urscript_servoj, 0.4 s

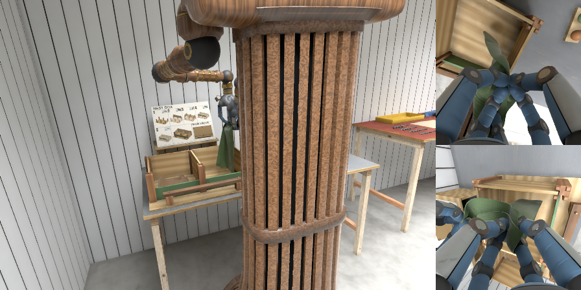R joints 33 84 -109 135 48 -88 -28, 540 -56 354, 42 -2 -91, -62 72 -30, 1, tips 0 -11 180, 12 3 181, 1 10 183, -11 -4 181. L joints 18 83 -97 96 82 -84 -123, 645 -52 359, 0 0 -100, 93 -36 0, 5, tips 0 13 174, 13 1 173, 0 -11 172, -10 4 172. Torso joints 534. Base. Camera -782 474 683, 91 -28 -30, -31 -95 -7
servoj([0.5819, 1.4731, -1.9101, 2.3481, 0.8408, -1.5376, -0.4822]) # right
rq_move(253) # right
set_thumb([0.000, -0.011, 0.180]) # right
set_index([0.012, 0.003, 0.181]) # right
set_middle([0.001, 0.010, 0.183]) # right
set_ring([-0.011, -0.004, 0.181]) # right
servoj([0.3202, 1.4490, -1.6868, 1.6679, 1.4365, -1.4653, -2.1477]) # left
rq_move(249) # left
set_thumb([0.000, 0.013, 0.174]) # left
set_index([0.013, 0.001, 0.173]) # left
set_middle([0.000, -0.011, 0.172]) # left
set_ring([-0.010, 0.004, 0.172]) # left
set_torso([0.534])
set_base([0.000, 0.000, 0.0000])

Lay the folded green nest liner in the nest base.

servoj([0.5372, 1.4799, -1.9108, 2.3265, 0.8673, -1.5781, -0.4788]) # right
rq_move(255) # right
set_thumb([0.000, 0.023, 0.155]) # right
set_index([-0.037, 0.000, 0.139]) # right
set_middle([0.000, -0.041, 0.139]) # right
set_ring([0.037, 0.000, 0.139]) # right
servoj([0.3744, 1.4163, -1.6644, 1.6813, 1.4516, -1.4124, -2.1128]) # left
rq_move(255) # left
set_thumb([0.000, -0.006, 0.160]) # left
set_index([-0.017, 0.000, 0.150]) # left
set_middle([0.000, 0.018, 0.149]) # left
set_ring([0.017, 0.000, 0.150]) # left
set_torso([0.536])
set_base([0.000, 0.000, 0.0004])
